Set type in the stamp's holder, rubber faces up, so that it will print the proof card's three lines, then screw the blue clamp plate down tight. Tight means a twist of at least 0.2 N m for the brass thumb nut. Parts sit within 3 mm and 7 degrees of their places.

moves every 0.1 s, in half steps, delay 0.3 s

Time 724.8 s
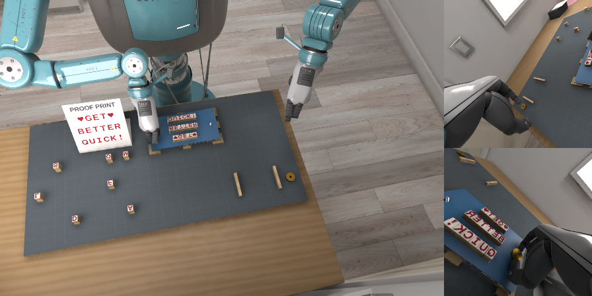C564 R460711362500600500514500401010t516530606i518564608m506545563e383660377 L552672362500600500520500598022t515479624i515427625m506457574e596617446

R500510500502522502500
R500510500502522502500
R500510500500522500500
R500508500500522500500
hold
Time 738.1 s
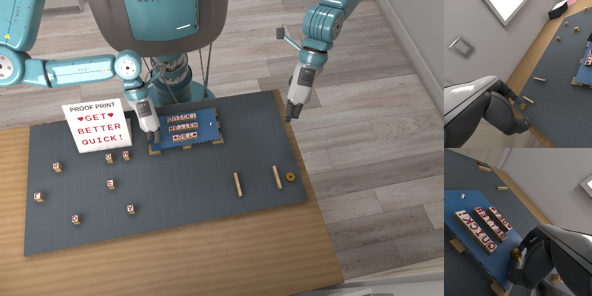C564 R460711362500600500532500405010t517529606i518565608m507544565e379657376 L552672361500600500520500598022t515479624i515427625m506457574e596617446

R500510500500522500500
R500510500500522502500
R500510500500522502500
R498510500500522502500
R498508500500524502500
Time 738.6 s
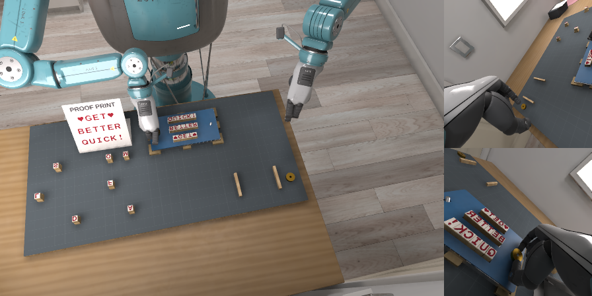C564 R460711362501600500515500401010t514530606i518564608m507545563e382659377 L552672362500600500520500598022t515479624i515427625m506457574e596617446

R498508500500524502500
R500508500500522500500
R500508500500522500500
R500508500500518500500t509516493
R498510500500512502500
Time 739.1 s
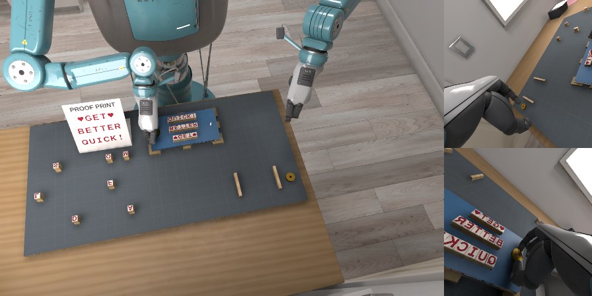C564 R460711362500600500496500400010t512530606i518564608m507545563e388663378 L552672362500600500520500598022t515479624i515427625m506457574e596617446

R498508500500510502500
R500508500502510500500
R500508500502510500500e508502499
R500508500500508500500
R500508500500506502500t509517492
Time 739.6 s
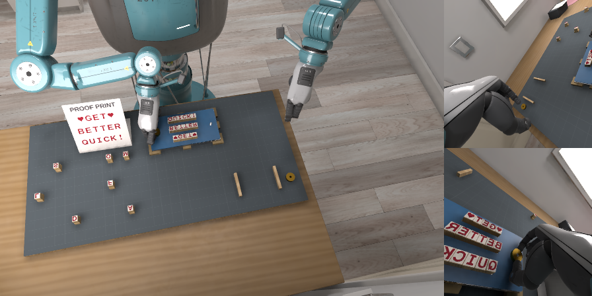C564 R460711362500600500484500401010t512530606i518564608m507545563e391665379 L552672362500600500520500598022t515479624i515427625m506457574e596617446

hold
hold
R498504500t508513495i502487494
R498502500500500500500t503504498i501495498
R498500500t500499500i499500500
R500500500500498500500t499498500i499501500
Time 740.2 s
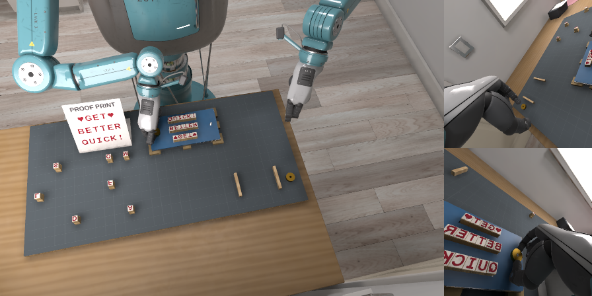C564 R460711362500600500481500402010t512530606i518564608m507545563e392666379 L552672362500600500520500598022t515479624i515427625m506457574e596617446

R500500500500486502500t499497501i499502500
R500500500500470500500t499497501i500503500
R500500498500454500500t499497500i500503500
R498500498500444500500e449464487
R498500498500448500500t501499499i500502500m500500502
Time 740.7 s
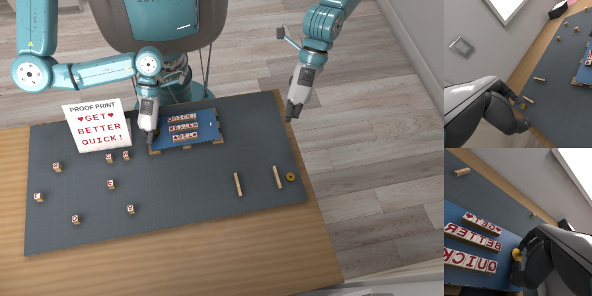C564 R460711362500600500485500401012t512528606i518565608m507545563e391665378 L552672361500600500520500598022t515479624i515427625m506457574e596617446

R500500498502458500500t503500500i499501500m500499505
R500500500502476500500t504500500m500498507
Rm500499506
R500500500t502500500m500500505
hold
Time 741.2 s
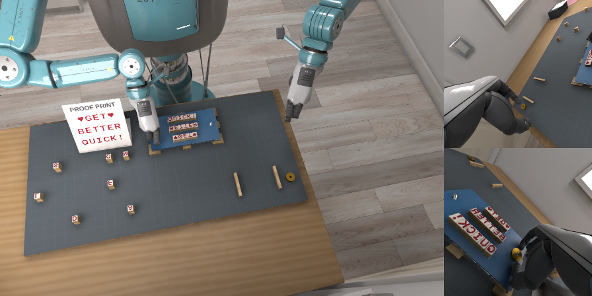C564 R460711362500600500528500404017t513525606i518569608m507544565e380658376 L552672361500600500520500598022t515479624i515427625m506457574e596617446

Rt501500500
Rm500500502
hold
Rt501505500i500495500m500500502
hold
Rt501504500i501495500
Rt501502500i500500499
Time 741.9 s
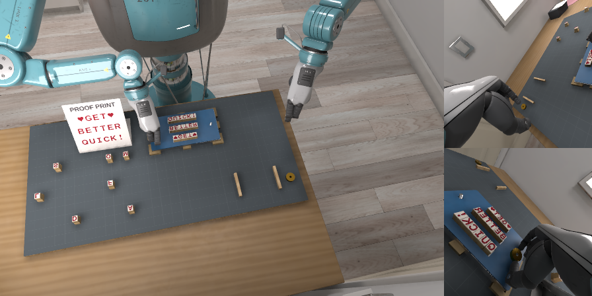C564 R460711362500600500531500405016t516525606i517569608m506543573e379657376 L552672361500600500520500598022t515479624i515427625m506457574e596617446

Rt500501499i501495498m500500499
Rt501506497i502491496m500500497
Rt501510495i502487494
Ri502488494m500500497
Rt501512495i502486494m500500497
Rm500500497
Rm500500497
Rm500500497
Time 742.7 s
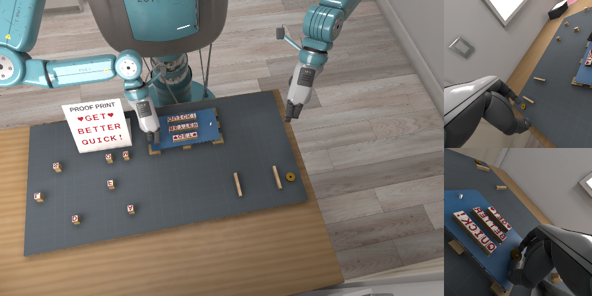C564 R460711362500600500531500405010t517529606i518565608m507543571e379657376 L552672361500600500520500598022t515479624i515427625m506457574e596617446

hold
Rt502514493i503485492m500500497
R500506502500508500500t502516492i504483490m500500497
R500510502500516500500i504482490
R502510502500520500500t501517492m500501498
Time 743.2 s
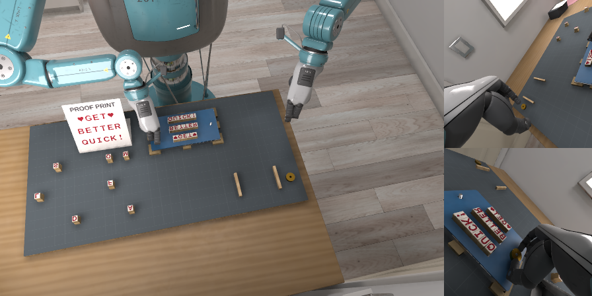C564 R460710362500600500531500405010t517529606i517564608m507543567e379657376 L552672361500600500520500598022t515479624i515427625m506457574e596617446

R504510503500522500500
R502510502500522500500
R502510500500522502500
R502510500500522502500t505516492m500501500
R500510500500522502500e522510501
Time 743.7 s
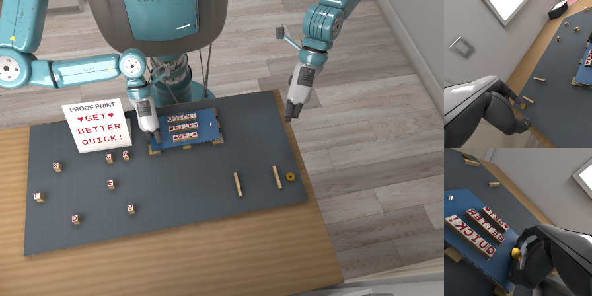C564 R460711362501600500518500402010t516530606i524564608m507544563e382660377 L552672362500600500520500598022t515479624i515427625m506457574e596617446

R500510500500522500500t508516492
R500510500500522502500
R500510500500524502500
R498510500502522502500t510517492i497481489
R498510500502518500500
